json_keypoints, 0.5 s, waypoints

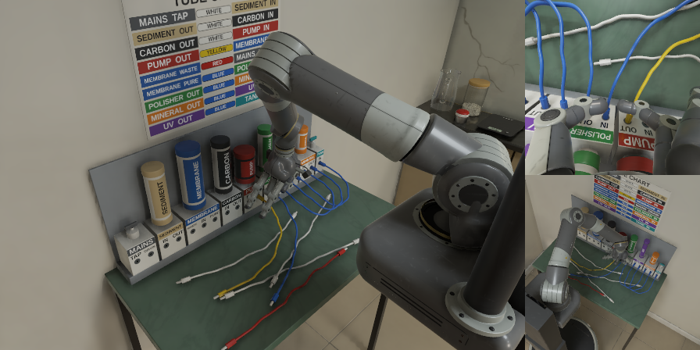R 636 -77 958, 13 -4 -99, -17 98 -7, 14, tips 0 -20 158, 30 124 157, 0 18 161, -30 124 157. Base. Camera -139 623 1715, 65 -53 -55, -63 -78 0
{"arm": {"points": [620.4, -72.0, 1076.7, 639.3, -93.9, 959.0, 633.5, -60.7, 956.8], "thumb": [0.0, -19.5, 157.9], "index": [30.3, 124.2, 157.3], "middle": [0.0, 17.6, 160.8], "ring": [-30.3, 124.3, 157.1]}, "base": [0.0, 0.0, 0.000]}

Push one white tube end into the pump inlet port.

{"arm": {"points": [549.7, -19.8, 1091.8, 570.6, -27.9, 972.8, 548.1, -3.5, 971.8], "thumb": [0.0, -19.9, 157.7], "index": [30.3, 124.5, 157.0], "middle": [0.0, 16.4, 160.4], "ring": [-30.3, 125.1, 156.4]}}
